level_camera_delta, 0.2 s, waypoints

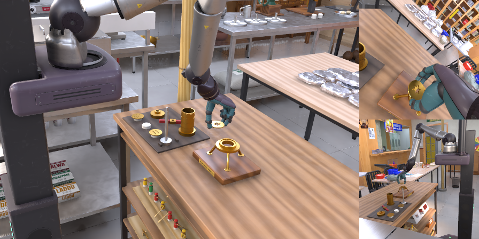R 161 596 1156, 0 100 0, 84 0 54, 47, tips 15 14 124, 23 76 126, 6 76 125, -10 41 61, -22 40 55. Base. Camera 750, 2 45 89, 100 -5 0

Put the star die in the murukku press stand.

R533527473500500500485t500505499i500497499m500498500r500500500l500500500 B500500500
